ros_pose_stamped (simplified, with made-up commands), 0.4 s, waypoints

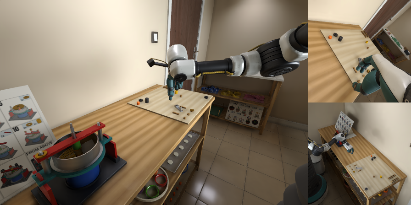R 327 -608 161, 0 -1 -100, -5 -100 1, 34, tips 15 22 125, 24 72 125, 7 72 125, -10 40 66, -21 39 60. Base. Camera 352 65 425, 7 -91 -41, -100 -9 2
pose: {position: {x: 0.3272, y: -0.6081, z: 0.1607}, orientation: {x: 1.000, y: -0.024, z: 0.001, w: 0.005}}
gripper: {position: 0.0344}
thumb: {thumb_x: 0.0146, thumb_y: 0.0223, thumb_z: 0.1245}
index: {index_x: 0.0237, index_y: 0.0717, index_z: 0.1253}
middle: {middle_x: 0.0065, middle_y: 0.0717, middle_z: 0.1248}
ring: {ring_x: -0.0097, ring_y: 0.0398, ring_z: 0.0661}
little: {little_x: -0.0215, little_y: 0.0387, little_z: 0.0596}
base: {forward: 0.0000, left: 0.0000, turn_left: 0.000}

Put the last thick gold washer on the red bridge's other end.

pose: {position: {x: 0.2240, y: -0.7094, z: 0.1073}, orientation: {x: 0.986, y: -0.167, z: -0.002, w: 0.004}}
gripper: {position: 0.0346}
thumb: {thumb_x: 0.0149, thumb_y: 0.0222, thumb_z: 0.1247}
index: {index_x: 0.0236, index_y: 0.0722, index_z: 0.1253}
middle: {middle_x: 0.0065, middle_y: 0.0718, middle_z: 0.1248}
ring: {ring_x: -0.0097, ring_y: 0.0398, ring_z: 0.0662}
little: {little_x: -0.0213, little_y: 0.0388, little_z: 0.0597}
base: {forward: 0.0000, left: 0.0001, turn_left: 0.000}
